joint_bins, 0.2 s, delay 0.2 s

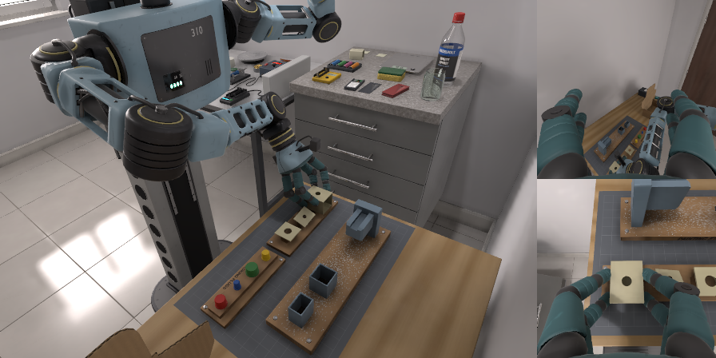R joints 81 10 -107 109 -139 85 18, 433 39 36, 57 0 -82, 0 -100 0, 35, tips 19 -25 131, 19 26 131, -19 26 131, -19 -26 131. L joints 52 64 7 143 -81 60 -61, 342 118 514, 60 -79 -9, -80 -61 4, 112, tips 19 66 131, 19 -66 131, -19 -66 131, -19 66 131. Torso joints 711. Base. Camera 748 -482 534, -53 61 -59, 79 61 -7

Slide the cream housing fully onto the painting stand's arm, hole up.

136 140 132 140 133 123 115 44 128 124 130 128 133 131 128 133 132 128 123 131 128 128 128 128 128 128 128 255 128 128 128 128 128 128 128 128 128 128 128 128 128 128 128 128
